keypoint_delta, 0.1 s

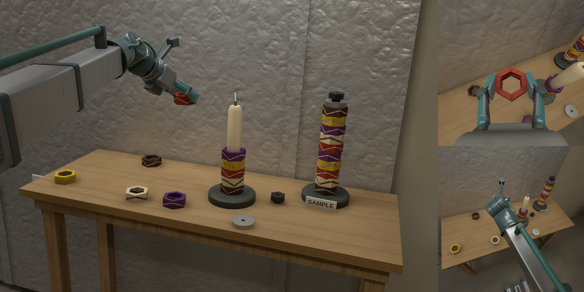R -85 239 1163, 55 57 61, 74 0 -67, 54. Camera 506, 1 31 95, 100 -3 0

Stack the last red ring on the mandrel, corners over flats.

R537453480521501485501499490
